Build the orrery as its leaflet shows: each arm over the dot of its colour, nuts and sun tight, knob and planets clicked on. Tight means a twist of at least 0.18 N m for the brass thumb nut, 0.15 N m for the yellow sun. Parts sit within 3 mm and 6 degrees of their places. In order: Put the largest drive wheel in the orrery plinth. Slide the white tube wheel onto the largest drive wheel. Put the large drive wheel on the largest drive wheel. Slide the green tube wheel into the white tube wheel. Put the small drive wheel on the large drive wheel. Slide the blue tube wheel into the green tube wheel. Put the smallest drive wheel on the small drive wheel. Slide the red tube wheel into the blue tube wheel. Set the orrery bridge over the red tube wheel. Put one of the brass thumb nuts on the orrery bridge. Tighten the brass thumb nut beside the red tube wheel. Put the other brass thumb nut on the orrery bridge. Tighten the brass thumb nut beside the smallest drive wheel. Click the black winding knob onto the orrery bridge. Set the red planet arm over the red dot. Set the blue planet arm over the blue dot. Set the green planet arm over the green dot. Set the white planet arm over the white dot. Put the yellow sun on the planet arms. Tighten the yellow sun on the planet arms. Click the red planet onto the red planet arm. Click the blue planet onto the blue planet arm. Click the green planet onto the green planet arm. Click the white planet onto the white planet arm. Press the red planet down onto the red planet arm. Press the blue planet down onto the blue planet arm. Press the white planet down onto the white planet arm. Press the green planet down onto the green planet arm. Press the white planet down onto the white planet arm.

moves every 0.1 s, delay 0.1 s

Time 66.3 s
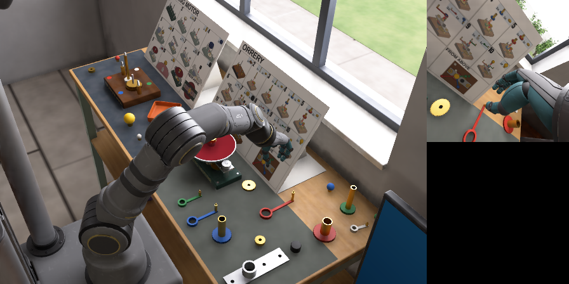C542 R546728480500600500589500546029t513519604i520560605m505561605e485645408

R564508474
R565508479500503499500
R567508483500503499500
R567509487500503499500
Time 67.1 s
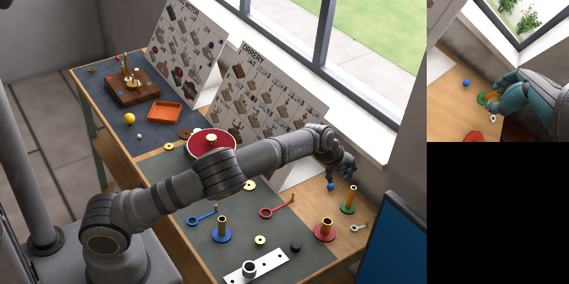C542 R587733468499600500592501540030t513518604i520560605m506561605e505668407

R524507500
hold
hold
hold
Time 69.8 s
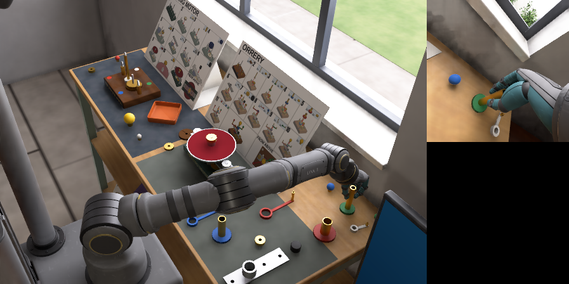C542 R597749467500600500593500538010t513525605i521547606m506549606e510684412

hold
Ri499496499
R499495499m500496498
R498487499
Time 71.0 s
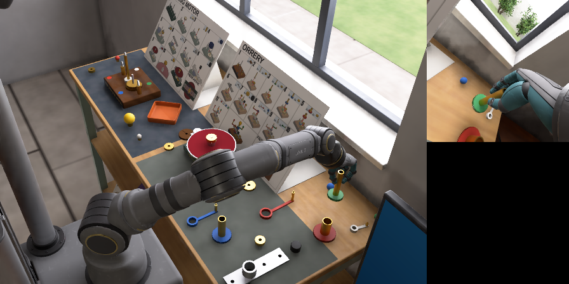C542 R583730464501600500591499541009t513527604i520547605m505549605e502662402

R459466491500497501500
R466475493
R476484495
R487491497499499501500
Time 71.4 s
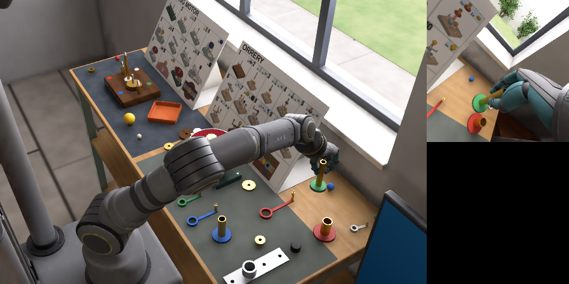C542 R571719462501600501590499543009t513527604i520547605m505549605e492650396

hold
hold
R500499500
hold
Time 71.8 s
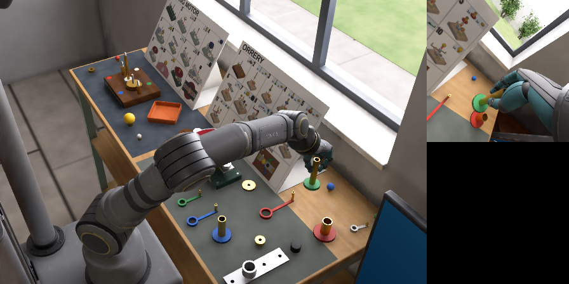C542 R566716461500600500590500544009t513527604i520547605m505549605e489647395

hold
hold
Rt500508498m500496499 B500502500
B498509500
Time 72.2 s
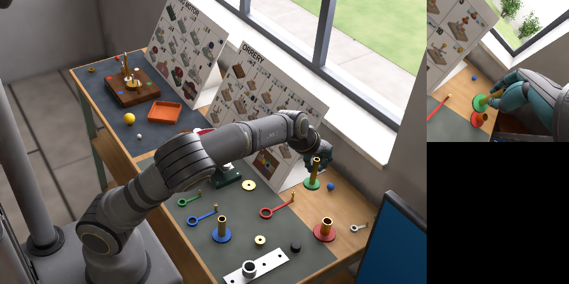C542 R566716461500600500590500544009t513527604i520547605m505549605e489647395

B496520500
B494532500
B492542500
B490551500
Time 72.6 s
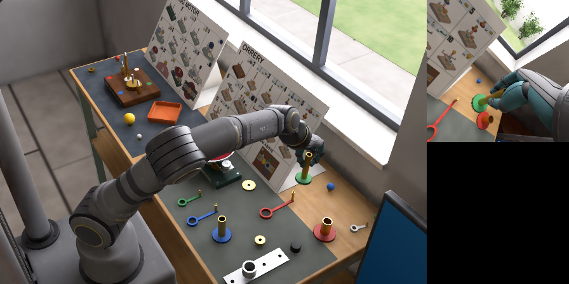C542 R560716467500600500590500544009t513527604i520547605m505550605e484648400

B489558500
B488565500
B487569499
B486572499
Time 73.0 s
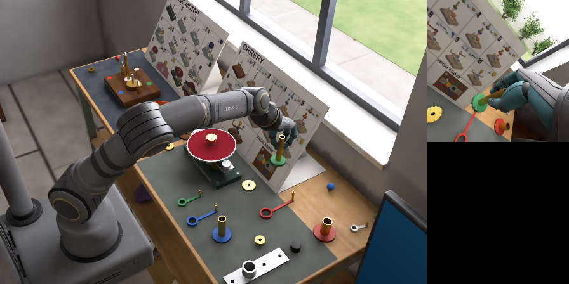C542 R544716486500600500590500544009t513527604i520547605m505550605e469647417

B486573500
B486572500
R500500500 B487569500
B488564500
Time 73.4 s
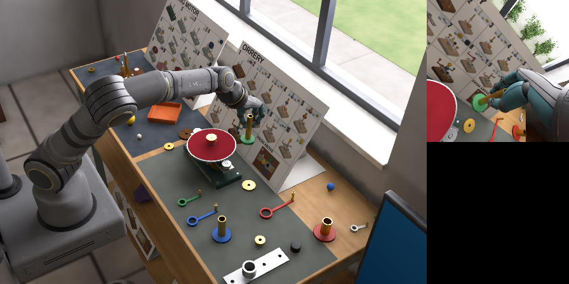C542 R527716505500600500590500544009t513527604i520547605m505550605e450647439

B489557500
B490549500
B492540499
B494530500
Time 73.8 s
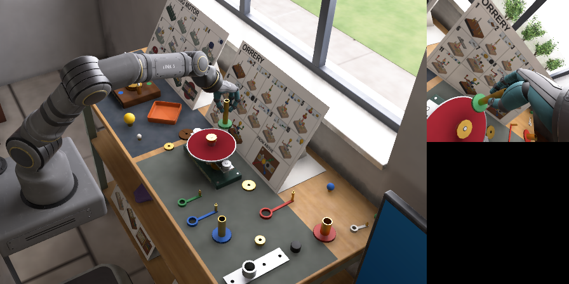C542 R510716525500600500590500544009t513527604i520547605m505550605e434647457

B497519500
hold
hold
hold
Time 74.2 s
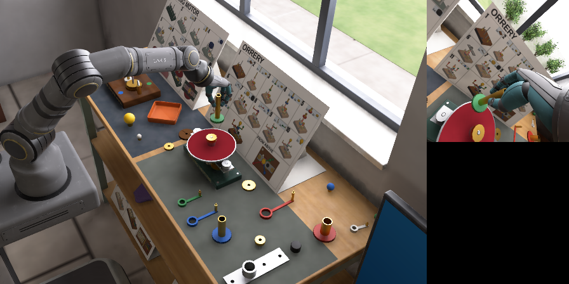C542 R506716530500600500590500544009t513527604i520547605m505550605e429647464

hold
hold
hold
R499499501
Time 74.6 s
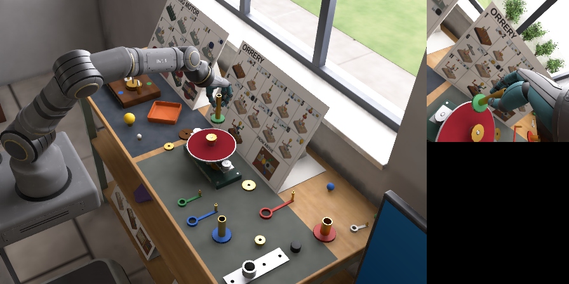C542 R506716529500600500590500544009t513527604i520547605m505550605e429647464

R494496507500498500500
R487493515500497500500
R475491527500494500500
R466490538500491500500
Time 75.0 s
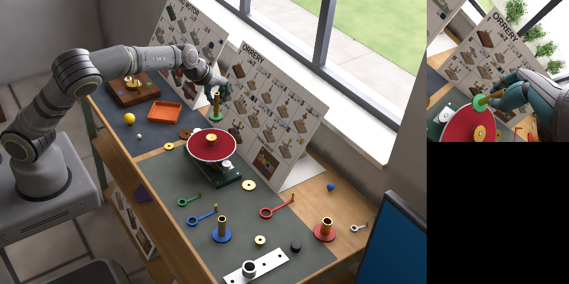C542 R504715532500600500589500546009t513527604i520547605m505550605e428647464

R458491547500489500500
R454491551500488500500e493494515
R452492553500488500500
R452492553500488501500
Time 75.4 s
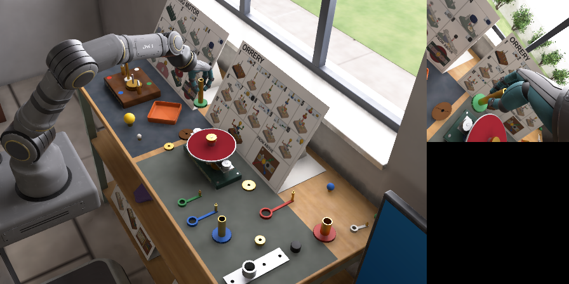C542 R491712547500600500583500556009t513527604i520547605m505550605e425644469

R452492553500488501500
R452493553500488500500
R452493553501488500500
R452494553501488500500e503505524
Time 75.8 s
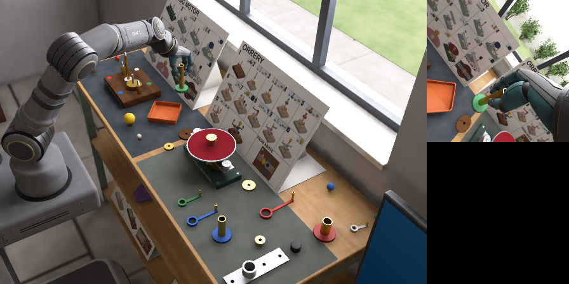C542 R475710563500600499575501566009t513527604i520547605m505550605e424644475

R452494553501488500500
R452495553500488500500
R452495553500487500500t501507498m500495497
R452496553500487500500
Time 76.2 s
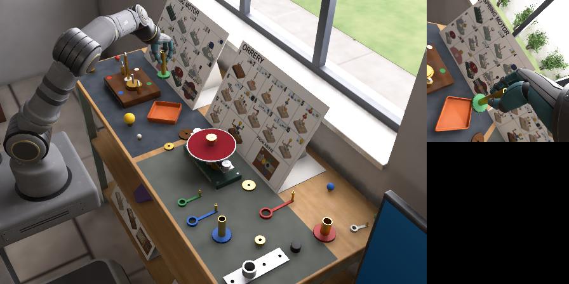C542 R462709578500600500567500574009t513527604i520547605m505550605e424645483

R452497553501488500500
R452497553501488501500e500519539
R452498553501488500500e498522541
R452499552500488500500
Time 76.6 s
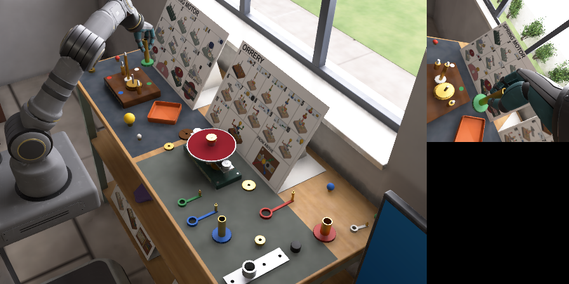C542 R444708598500600499554500584009t513527604i520547605m505549604e424650495

R453501551500488500500
R455502549501489500500
R463506540501490500500
R472508530501493500500
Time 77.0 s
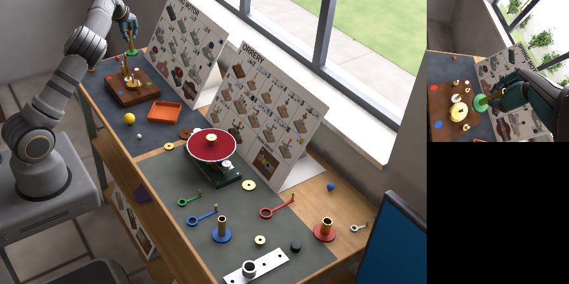C542 R429708614500600499543501590009t513527604i520547605m505549604e422658509

R484507517
R493503508501498500500
hold
hold
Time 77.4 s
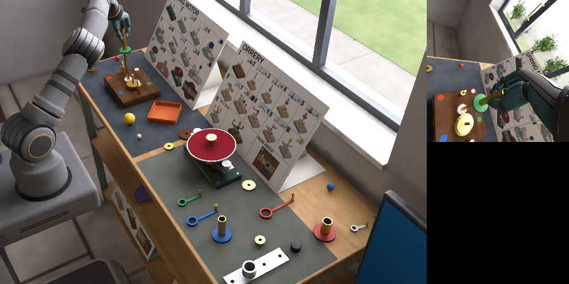C542 R424710620500600500539500592009t513527604i520547605m505549604e418663517

hold
hold
hold
hold
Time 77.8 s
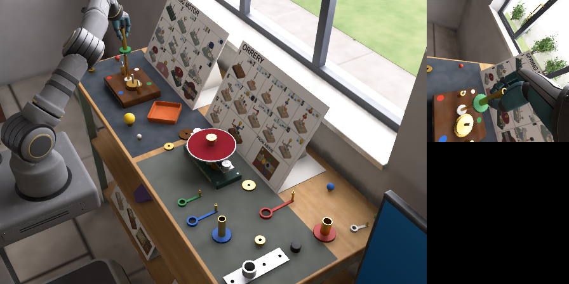C542 R424710621500600500538500592009t513527604i520547605m505549604e418663516

hold
R500502499
R498507498
R498510498
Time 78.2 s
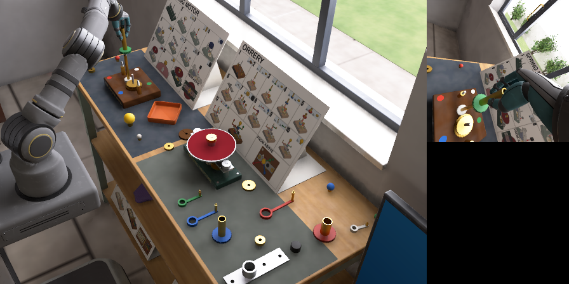C542 R424710621500600500539500592009t513527604i520547605m505549604e418663516

R499511498
R500509499500490500500
R500507499500471500500
R500503499500474500500t501508498m500496499
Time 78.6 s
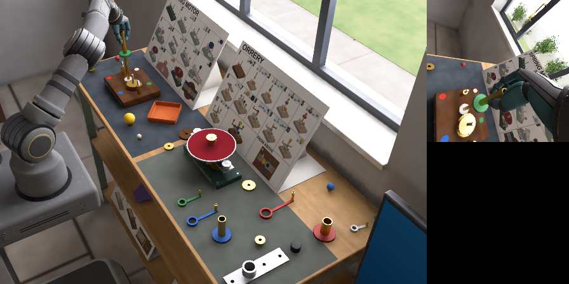C542 R423714620500600500534500594009t513527604i520547605m505549604e419663516

R501502499500500500500
R501501499500532500500
R500501499500553500500
R501499499501540500500
